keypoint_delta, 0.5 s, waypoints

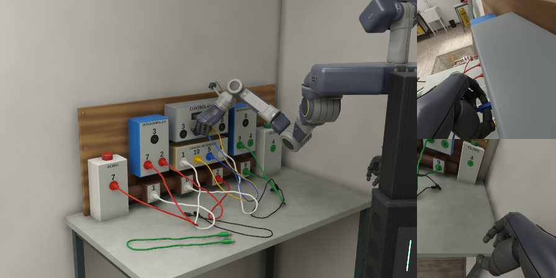R 641 652 1838, -33 94 8, -24 -16 96, 13, tips 14 27 125, 15 67 126, 6 44 75, -10 40 66, -21 39 60. L -30 506 1936, -25 93 26, 72 0 69, 1, tips 18 -35 105, 19 -56 107, 6 -46 62, -10 -43 56, -22 -42 51. Base. Camera 769, 0 26 97, 100 -1 0

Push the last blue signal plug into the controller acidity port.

R500500501500501495498500504t500500500i500500500m500500500r500499500l500500500 L499500504496500496502500503t505472480i506525479m500500499r500500500l500500500 B500500500
